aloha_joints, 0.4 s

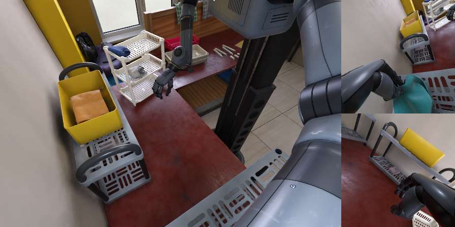R joints -4 55 -69 108 -50 -35 98, 334 -113 137, 18 12 -98, 92 34 21, 28, tips 17 24 123, 26 69 125, 6 69 124, -15 69 121. L joints 30 60 -3 56 87 -83 -66, 568 557 358, -2 2 -100, -67 74 3, 0, tips 16 -35 124, 24 -51 125, 6 -52 125, -13 -48 121. Torso joints 871. Base. Camera 500 534 743, -19 -63 -75, -94 33 -3
[0.521, 1.045, -0.057, 0.978, 1.514, -1.449, -1.157, 0.00, 0.016, -0.035, 0.124, 0.024, -0.051, 0.125, 0.006, -0.052, 0.125, -0.013, -0.048, 0.121, -0.066, 0.966, -1.201, 1.888, -0.868, -0.604, 1.709, 0.29, 0.017, 0.024, 0.123, 0.026, 0.069, 0.125, 0.006, 0.069, 0.124, -0.015, 0.069, 0.121, 0.871, 0.000, 0.000, 0.000]

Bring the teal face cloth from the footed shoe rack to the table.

[0.525, 1.070, -0.047, 1.021, 1.541, -1.528, -1.123, 0.00, 0.019, -0.058, 0.116, 0.023, -0.038, 0.120, 0.006, -0.047, 0.122, -0.013, -0.047, 0.121, -0.065, 0.965, -1.202, 1.887, -0.866, -0.604, 1.707, 0.30, 0.017, 0.025, 0.123, 0.026, 0.069, 0.124, 0.006, 0.070, 0.124, -0.014, 0.069, 0.121, 0.871, 0.000, 0.000, 0.000]
